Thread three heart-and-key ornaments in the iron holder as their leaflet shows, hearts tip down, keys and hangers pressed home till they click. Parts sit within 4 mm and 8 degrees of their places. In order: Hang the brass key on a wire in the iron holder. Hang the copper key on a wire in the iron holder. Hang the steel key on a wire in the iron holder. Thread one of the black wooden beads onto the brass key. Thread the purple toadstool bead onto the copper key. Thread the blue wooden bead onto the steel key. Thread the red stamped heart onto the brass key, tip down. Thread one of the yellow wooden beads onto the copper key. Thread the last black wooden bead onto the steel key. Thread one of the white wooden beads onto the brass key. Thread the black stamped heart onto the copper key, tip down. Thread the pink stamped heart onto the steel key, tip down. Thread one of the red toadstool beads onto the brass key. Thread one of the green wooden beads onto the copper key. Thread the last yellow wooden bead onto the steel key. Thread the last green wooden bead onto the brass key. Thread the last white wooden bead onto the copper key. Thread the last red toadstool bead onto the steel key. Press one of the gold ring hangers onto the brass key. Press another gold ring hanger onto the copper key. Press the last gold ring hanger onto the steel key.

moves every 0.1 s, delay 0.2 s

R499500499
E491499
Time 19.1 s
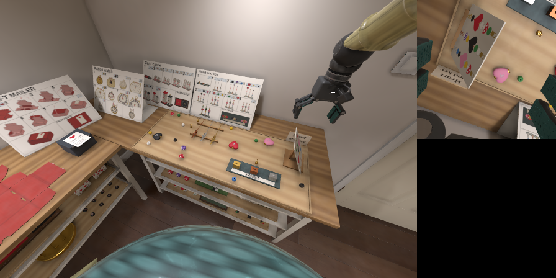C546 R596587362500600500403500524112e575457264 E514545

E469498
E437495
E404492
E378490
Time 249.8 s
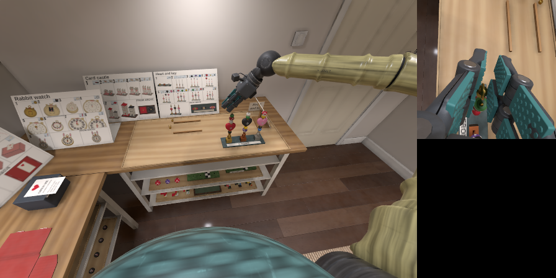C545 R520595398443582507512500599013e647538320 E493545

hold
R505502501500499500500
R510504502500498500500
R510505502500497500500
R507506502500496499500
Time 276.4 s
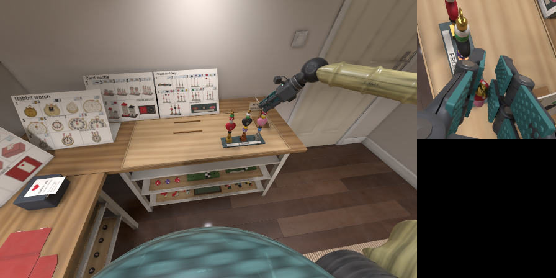C545 R566600407446582521538500593023e665545295 E493545

R500500499
R501495498
R503488498
R507479498
R512474498
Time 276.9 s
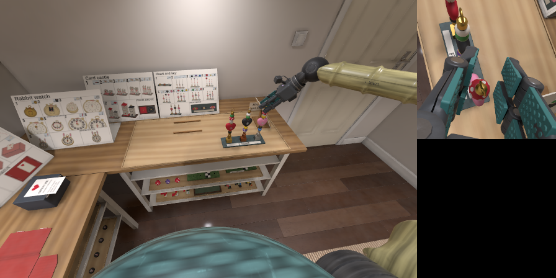C545 R567599406447582521538501593030e665545294 E493545

R522475500
R531481503
R535488505
R533495505
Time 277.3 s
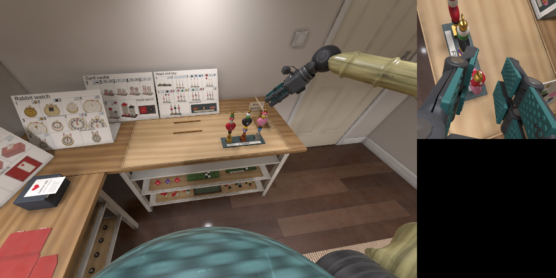C545 R573589406447582521538500593030e667545291 E493545

R524499504
R515500502
R506500501
hold
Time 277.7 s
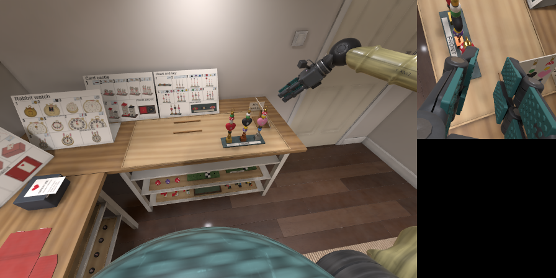C545 R587585408446582521537501593030e669548287 E493545

R499501500
hold
hold
hold
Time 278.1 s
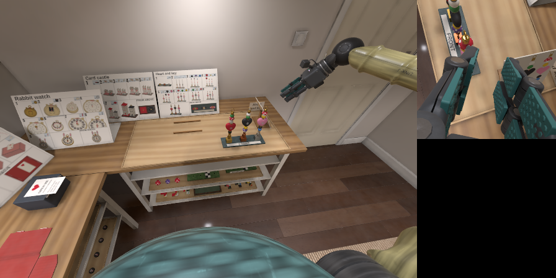C545 R588585408446582521538500593030e670548287 E493545

hold
hold
hold
hold
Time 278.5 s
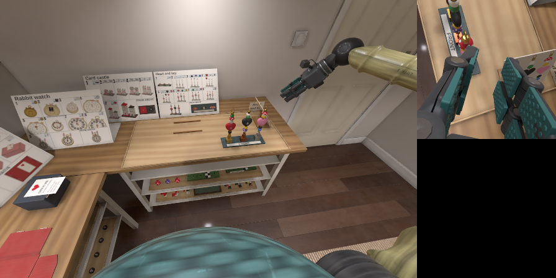C545 R588585408447582521538500593030e670548287 E493545

hold
hold
hold
hold
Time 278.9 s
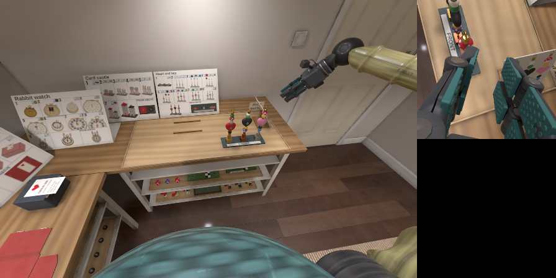C545 R588585408447582521538500593030e670548287 E493545

done
